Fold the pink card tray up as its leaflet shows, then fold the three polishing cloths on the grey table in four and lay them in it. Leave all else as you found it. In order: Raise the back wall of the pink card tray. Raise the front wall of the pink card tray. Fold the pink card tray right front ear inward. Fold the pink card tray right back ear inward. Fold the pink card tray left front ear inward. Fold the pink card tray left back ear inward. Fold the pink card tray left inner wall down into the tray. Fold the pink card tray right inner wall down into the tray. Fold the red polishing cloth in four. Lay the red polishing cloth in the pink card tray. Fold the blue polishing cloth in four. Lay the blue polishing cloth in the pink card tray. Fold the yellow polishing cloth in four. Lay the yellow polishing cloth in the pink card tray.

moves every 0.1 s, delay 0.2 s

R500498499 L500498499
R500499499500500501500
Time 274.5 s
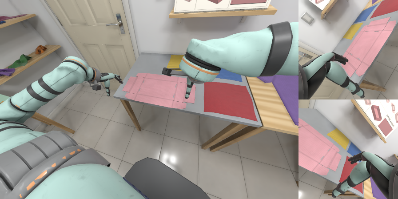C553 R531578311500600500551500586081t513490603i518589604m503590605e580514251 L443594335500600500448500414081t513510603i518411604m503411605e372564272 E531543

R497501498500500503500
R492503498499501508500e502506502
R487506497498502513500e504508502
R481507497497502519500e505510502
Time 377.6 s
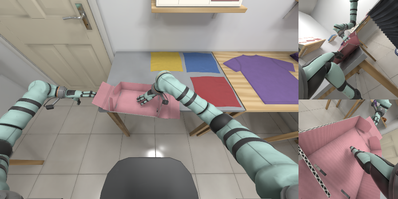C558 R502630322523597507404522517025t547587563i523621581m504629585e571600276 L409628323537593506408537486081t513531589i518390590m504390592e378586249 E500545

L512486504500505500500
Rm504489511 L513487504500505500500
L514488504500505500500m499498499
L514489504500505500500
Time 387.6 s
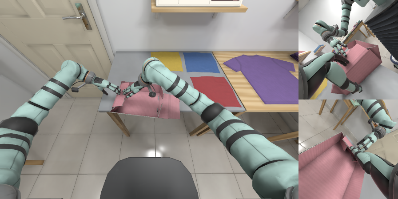C558 R485613321515598508403514518026t547587563i523621581m503630584e561592283 L446616327531595495406531514070t513502604i518420605m504419605e389585266 E500545

Ri500499501m500498503 L497492499500500502500m500500499
Ri500498502m499500503 L493494500501499503500m500499499
Rm499499504 L484497502501498506500
Ri500497503m499499502 L476499503501498508500
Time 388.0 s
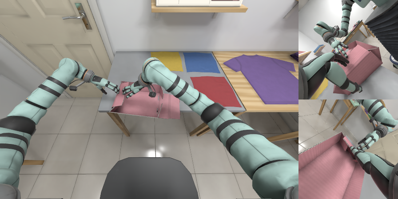C558 R485613321515599508402513518026t547587563i522622579m504629582e561592283 L445613327530595495406530514069t513502604i518420605m504420606e388583266 E500545

Rm500499502 L473500503501498509500
Rm500499502 L474502502501498509500
Ri500498503m500498503 L476505501501499508500
Ri500497503 L478509501500499507500
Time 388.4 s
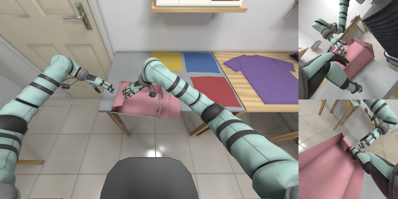C558 R485613321515599508402513518026t547587563i522621580m503630584e561592283 L435613329520598498403520511070t513502604i518420605m504419605e385579265 E500545

Rm500497503 L480513501500499506500
L481516501501499506500
Ri500498503 L482519500501499507500
Ri500499502 L485519499501499506500
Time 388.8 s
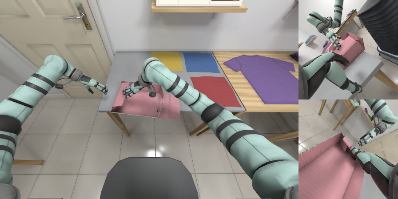C558 R485613321515599508402513518025t547587563i522620581m503629585e561592283 L425618330510600499401510510070t513502604i518420605m504419605e383578264 E500545

L489514499501499504500
L494508499500499503500
L498503499500499502500
L500500499
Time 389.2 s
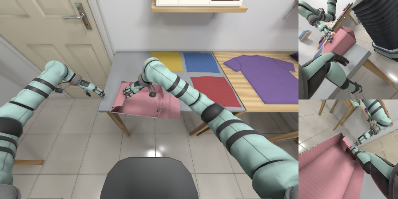C558 R485613321515599508402513518025t547587563i522620582m503629585e561592283 L418626330502600500400502508070t513502604i518419605m504419605e383580263 E500545

hold
hold
Ri501499502
Rm501499502 Lt514492502i501493499m500497500
Ri501499501 Lt538471496i502484495m500486499
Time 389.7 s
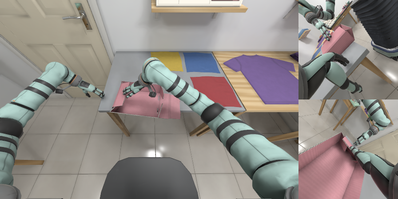C558 R485613321515599508402513518025t547587563i522620582m503629585e561592283 L417627330500600500400500508070t513502604i518419605m504419605e383580263 E500545

Lt547448481i503469484m500470494
Ri500497503m500497504 Lt531433465i504469480m500463487
Ri500499501m500496505 Lt500437462i503480485m500469483
Lt486459473i501491492m500486490
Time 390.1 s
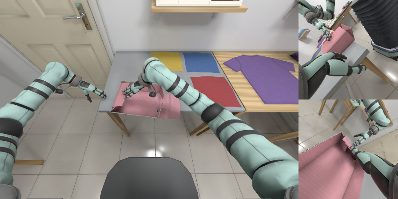C558 R485613321515599508402513518025t547587563i523620582m504629586e561592283 L417627330500600500400500508057t557466596i520396596m504397603e383580263 E500545

Rm500495504 Lt483480488i501496495m500492492
Rm500499500 Lt491494498
Rm500500499 Lt495498500i500500499
Ri500500499 L502500499i500501500
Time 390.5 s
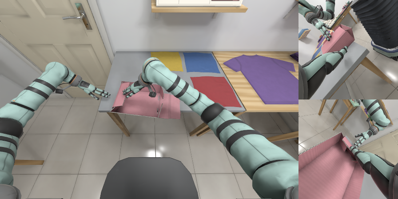C558 R485612321514599508402513518024t547587563i523620582m504627588e561592283 L417627330500600500400500508025t550415563i522381583m503374588e383580263 E500545

Ri500501499m500500498 L503503499i500497497
Rm500500498 L505506499t500499499
Rm500500498 L506507498
Rm501500498 L507506498i500500499
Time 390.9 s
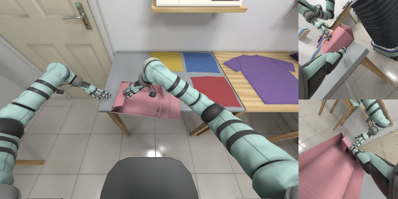C558 R485613321515599508402513518025t547587563i523621581m504628587e561592283 L418629330500600500400500507024t547413563i522381584m503372586e384581263 E500545

Rm501500498 L507504498i500500499
Rm501500497 L507503498
Rm500500497 L507502498i500501500
Ri500500499m500498499 L508500498i500497497
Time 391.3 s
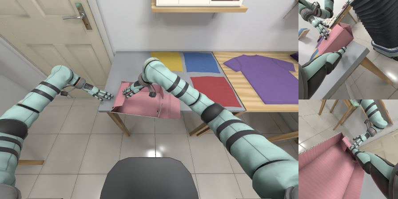C558 R485613321515599508402513518025t547587563i523621581m504629586e561592283 L420632329500600500400500507023t547413562i522382585m503372586e384583263 E500545

Rm500499499 L508499498
Ri500499501 L507499498
Rm500500501 L505499499i500500499
Li500500499
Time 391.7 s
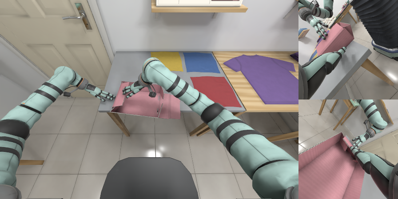C558 R485613321515599508402513518026t547587563i523622579m504629583e561592283 L423633329500600500400500508024t547413562i522381583m503372586e385584263 E500545

Rm500499502
Ri499498503m500499502 Li500501500
Ri499497503m500499503 Li500497496
Ri499497503
R500500499m500498503
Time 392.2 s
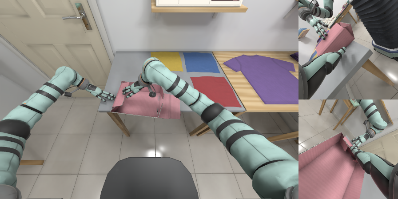C558 R485613321515599508402513518026t547587563i522622580m504630583e561592283 L424633329500600500400500508022t547412562i522383586m503372586e385584263 E500545

R499500500i500498503
R498500500i500497504
R497500500i500498503m500498502 Li500501500
R495500500m500498502 Li501498497
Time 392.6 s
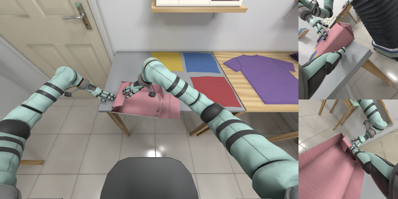C558 R484613322515599508402513518025t547587563i522621581m504629585e560592283 L424633329500600500400500508023t547412562i522382584m503372586e385584263 E500545

R495500500i500499501m500498502
R495499500i500497503m500498503
R496499499
R496499499i501499501m500499502
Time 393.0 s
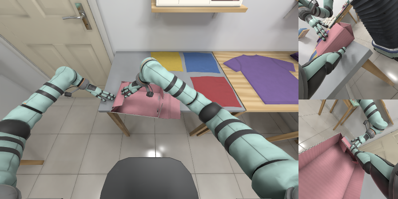C558 R482613322515599508402513517024t547587563i522620582m504628586e559592283 L424633329500600500400500508023t547412562i522382585m503372586e385584263 E500545

R495500500m500499500
R495500500i501500500
R496499500i501500500m500500499
R497499500i500500499m500499501 Li500501500
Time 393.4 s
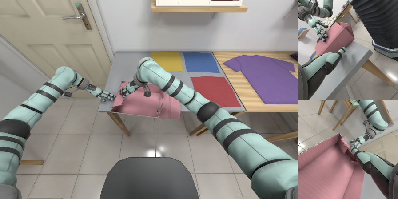C558 R479613322515599508402513518024t547587563i523620583m503627587e556591284 L424633329500600500400500508023t547412562i522382585m503372586e385584263 E500545

Li500498497
R500499499 Li500497496
Ri500498502
hold
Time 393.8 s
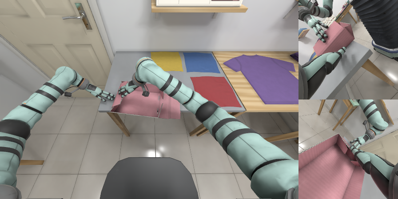C558 R478613322515599508402513518024t547587563i523620581m503628586e555591284 L424633329500600500400500508022t547412562i522383586m503372586e385584263 E500545

Rm500499501
hold
R502499499
R504499499t499500500m501500501 Li500501500
R505499498 Li500498497
R507498498m501500500
R508498498i500499502m500501499
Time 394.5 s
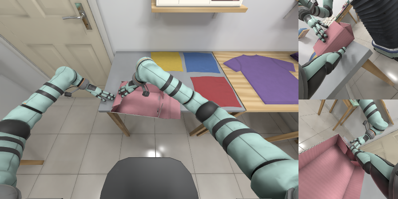C558 R479613322515599508402513518024t547587563i523620581m504628586e556591284 L424633329500600500400500508023t547412562i522383585m503372586e385584263 E500545

R507498498t499501500
R507498498
R507497498i500499501
R507497499t501500500e502502498
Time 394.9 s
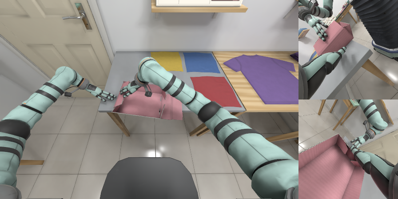C558 R481613322515599508402513518025t546587562i523620581m504629586e558591284 L424633329500600500400500508023t547412562i522382585m503372586e385584263 E500545

R507498499
R507498498
R507498498t499500500i499500501
R506498498t501499500
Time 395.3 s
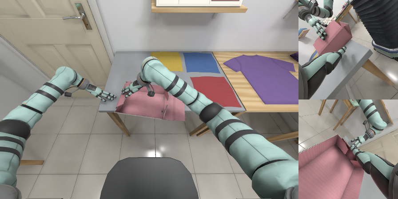C558 R484612322515599508402513518025t547588562i523620581m504629585e560592283 L424633329500600500400500508023t547412562i522382585m503372586e385584263 E500545

R504498499t500499500
Ri500498503
Rt500500501i500497504
Rt499501500
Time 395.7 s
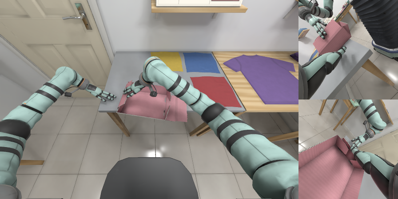C558 R486612321515599508402513518026t547587562i522621581m504629585e561592283 L424633329500600500400500508023t547412562i522382585m503372586e385584263 E500545

Rt500501500i500497503
Ri500498502
Ri498489510
Rt499500500
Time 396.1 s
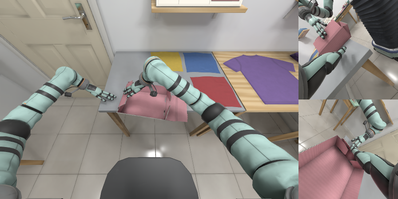C558 R486612321515599508402513518025t547587563i522619583m504629585e562592283 L424633329500600500400500508023t547412562i522382585m503372586e385584263 E500545

hold
hold
hold
hold
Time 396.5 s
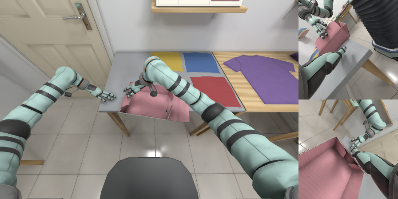C558 R486611321515599508402513518019t546587562i520609593m504629585e562592283 L424633329500600500400500508023t547412562i522382585m503372586e385584263 E500545

hold
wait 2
L507493503500501497500
L513487508499502493500
R502500499 L519480514499502489500
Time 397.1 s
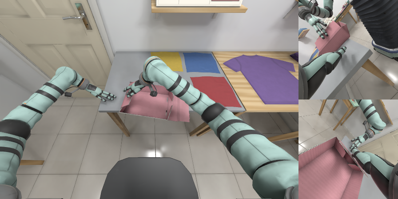C558 R486611321515599508402513518019t546587562i520609593m504629585e562592283 L424633329501600500400501508023t547412562i522382585m503372586e385584263 E500545

L524477517499502486500
L521479515499502488500
L516484511500502491500
L509491505500501495500
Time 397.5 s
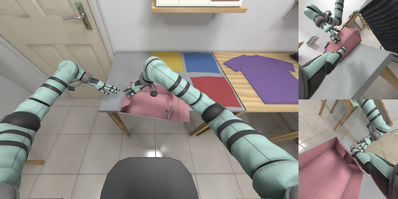C558 R486611321515599508402513518019t546587562i520609593m504629585e562592283 L433625336518598498402518511023t547412562i522382585m503372586e391583270 E500545

hold
hold
hold
Lt511507503i500499498
L501498499t524531515i498501500m500504503
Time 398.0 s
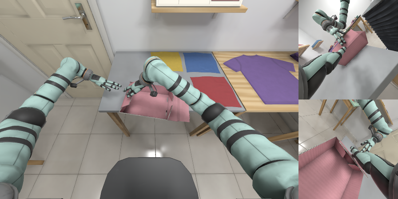C558 R486611321515599508402513518019t546587562i520609593m504629585e562592283 L436622338524597497404525512023t547412562i522382585m503372586e394583273 E500545

Lt519561529i497503502m500510505
Lt490583532i497506503m500514504
Lt450588516i498503500m500512501
Lt447563501
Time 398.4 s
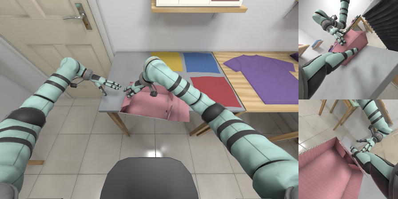C558 R486611321515599508402513518019t546587562i520609593m504629585e562592283 L436622338524597497404525512057t570452583i519386589m503379591e394583273 E500545

Lt463535490i499501500m500503500
Lt484514491m500501500
Lt496506495i500501501
L503497499t501502497
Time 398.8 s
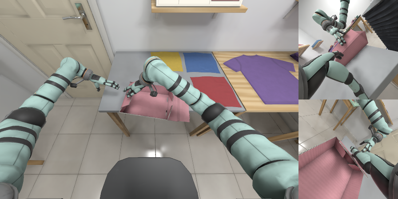C558 R486611321515599508402513518019t546587562i520609593m504629585e562592283 L436622338524597497404525512081t516528592i518389589m504389591e394583273 E500545

L506495500500500499500t498501499
L512492501500501497500t498500499
L518489501500501495500
L522486502499501494500
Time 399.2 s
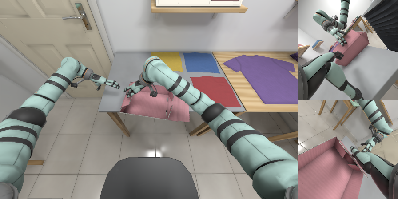C558 R486611321515599508402513518019t546587562i520609593m504629585e562592283 L438621338526597497404526512081t514531589i518390590m504389591e394583273 E500545

L525485502499501493500
L526487501499501492500
L524489501499501492500
L523492500499501493500
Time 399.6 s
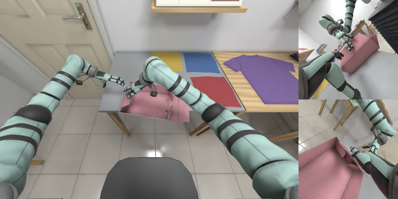C558 R486611321515599508402513518019t546587562i520609593m504629585e562592283 L448616339535594495407535513081t513531589i518390590m504389591e398583276 E500545

L522495498499501493500
L521497497500501495500
L521499496500500497500e507503502
L521501496500500498500
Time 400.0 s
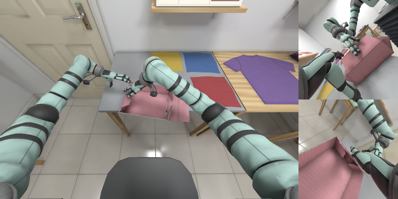C558 R486612321515599508402513518019t546587562i520609593m504629585e561592283 L458613339544589493412545514081t513531589i518390590m504389591e402585278 E500545

L520503496
L516504496500500499500
L512503497500500498500
R501499499 L507504498
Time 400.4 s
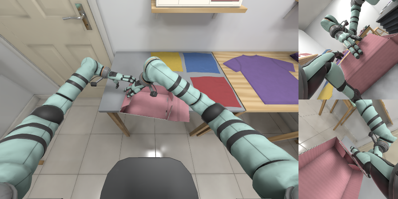C558 R486612321515599508402513518019t546587562i520609593m504629585e561592283 L466615338547588492413547514081t513531589i518390590m504389591e405587278 E500545

L503505498
L501505499
L500505499
L500504499
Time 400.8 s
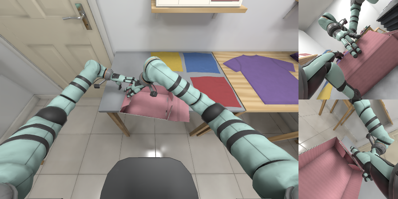C558 R486612321515599508402513518019t546587562i520609593m504629585e561592283 L469617338548587492414549514081t513531589i518390590m504389591e407589278 E500545

L500503499500500501500
L499502499
Ri500498501 L497501499500500501500
Ri500497502 L497500499i500502501
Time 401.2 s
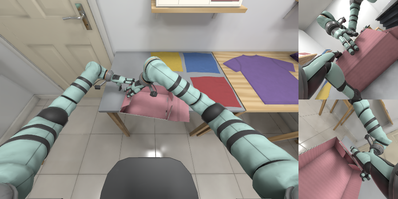C558 R486612321515599508402513518019t546587562i520609593m504629585e561592283 L468620338548588492414548514081t513531589i518389589m504389591e408590278 E500545

L498500499i500503502
Li500504503
hold
Li500505504
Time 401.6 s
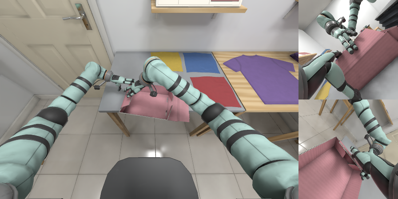C558 R486612321515599508402513518019t546587562i519608594m504629585e561592283 L467620338547588492413548514081t513531588i518387587m504389591e407590278 E500545

hold
Li500505504
R501498499 Li500505504
R501495499 Li500506505
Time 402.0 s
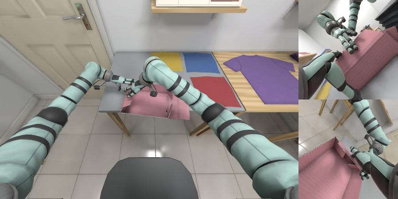C558 R486612321515599508402513518019t546587562i519607594m504629585e561592283 L467620338547588492413548514081t513531588i518388588m504389591e407590278 E500545

R502491499
R503487499i500498502
R505486499i500497502 L500499499
R506487498
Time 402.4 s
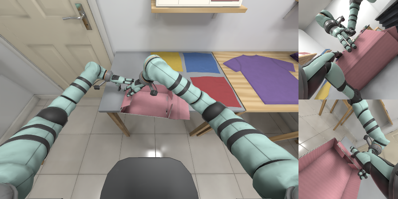C558 R486609321515599508403514518017t546587562i519605596m504629585e562591284 L467620338547588492413548514081t513531588i518390590m504389591e407590278 E500545

R509490498
R511495498500500499500 Li500503502
R517498497
R525499496499501499500
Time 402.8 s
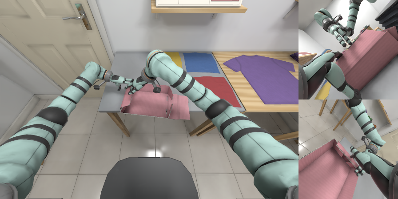C558 R489605321515598508403514518016t546587562i519603598m504629585e564588285 L467620338547588492413548514081t513531588i518391591m504389591e407590278 E500545

R530500496499501498500e522504494 Li500503501
R532501496 Li500502501
R529502497499500498500
R525503497499501498500
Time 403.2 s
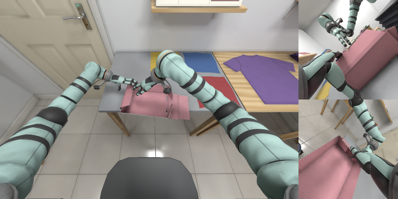C558 R500605319517598508403516518016t546587562i519602598m504629585e572589284 L467620338547588492413548514081t513531589i518392591m504389591e407590278 E500545

R521508497499501498500 Li500501501
R518514498500500497500
R515520499500500497500
R512522499499500497500e502514488 Li500501501
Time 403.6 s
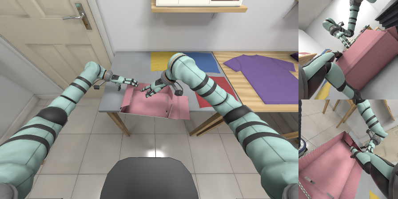C558 R511608318520598507404519519016t546587562i519602598m504629585e581590280 L467620338547588492413548514081t513531589i518391590m504389591e407590278 E500545

R509518499
R505512499
R503506499500500499500
hold
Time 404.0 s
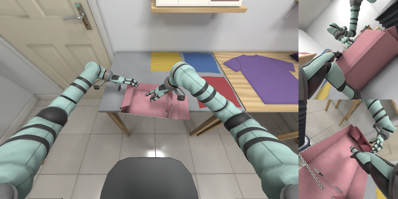C558 R516617318523597506404522519016t546587562i519602598m504629585e584595275 L467620338547588492413548514081t513531589i518390590m504389591e407590278 E500545

Li500501501
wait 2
R500498499
hold
R500497499
hold
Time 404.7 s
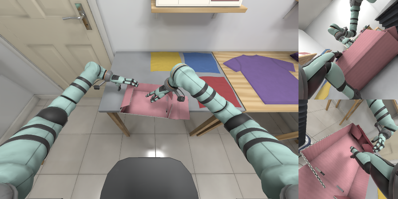C558 R516618318524597506404523519016t546587562i519602598m504629585e584595274 L467620338547588492413548514081t513531589i518390590m504389591e407590278 E500545

hold
R500499499 Li500502501
hold
Ri503516486
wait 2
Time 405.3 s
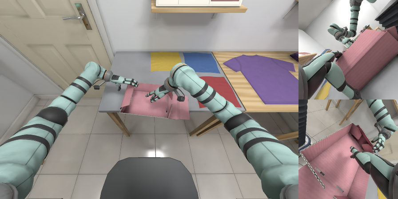C558 R516618318524597506404523519016t546587562i519603597m504629585e584595275 L467620338547588492413548514081t513531589i518390590m504389591e407590278 E500545

hold
Ri500503496 Li500501501
hold
Ri500502498
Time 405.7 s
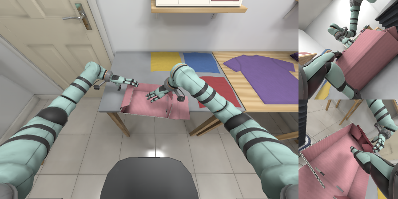C558 R516618318524597506404523519024t546587562i522618584m504629585e584595275 L467620338547588492413548514081t513531589i518390590m504389591e407590278 E500545

hold
hold
R501503499
R503508499500500499500
R504513499500500498500
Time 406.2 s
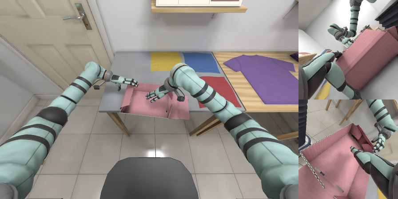C558 R516618318524597506404523519025t546587562i522621581m504629585e584595275 L467620338547588492413548514081t513531589i518390589m504389591e407590278 E500545

R505515500500500498500
R504514500
R502511499500500499500
R501509499
